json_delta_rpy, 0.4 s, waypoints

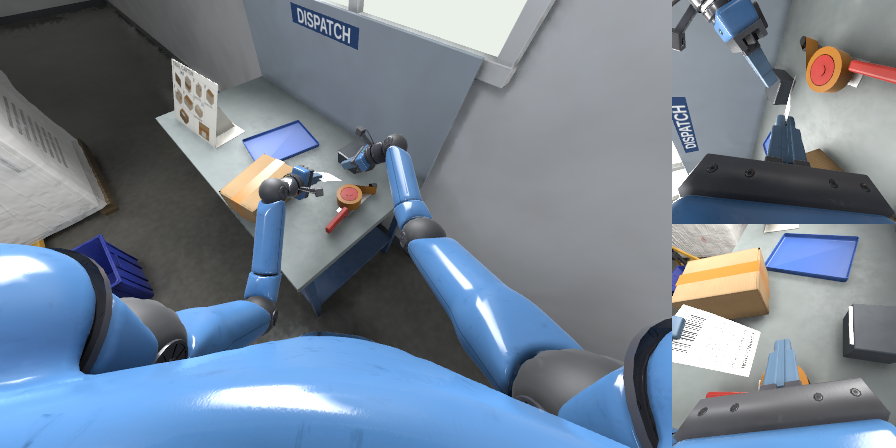R 752 37 180, 29 69 -66, 92 -39 0, 0. L 647 129 214, 78 -37 -51, -45 22 -86, 0. Base. Camera 100 0 787, 53 6 -84, 11 -99 -1

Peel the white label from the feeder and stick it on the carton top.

{"right": {"position": {"x": -0.5, "y": 4.9, "z": 0.4}, "rotation": {"roll": -0.4, "pitch": 0.0, "yaw": 0.0}}, "left": {"position": {"x": -0.6, "y": 4.8, "z": -0.2}, "rotation": {"roll": -0.4, "pitch": 0.0, "yaw": -0.1}}, "base": {"forward": 28.8, "left": 87.4, "turn_left": 9.5}}
